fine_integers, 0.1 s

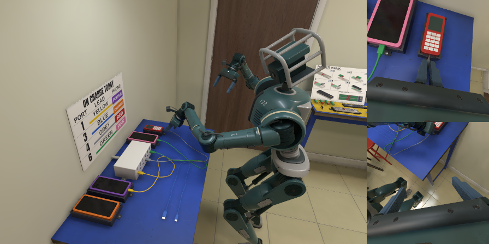R 338 -254 259, 37 44 -82, 77 -64 0, 110. L 625 -14 43, 60 0 -80, 1 -100 0, 7. Base. Camera 289 1052 782, 18 -83 -52, -97 -24 4
33780,-25382,25866,-25126,-11802,-7921,11000,62509,-1368,4305,29796,188,9934,686,0,0,0

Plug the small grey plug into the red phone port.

33777,-25385,25861,-25125,-11806,-7927,11000,63349,-1389,4296,29789,192,9964,0,-4,1,0
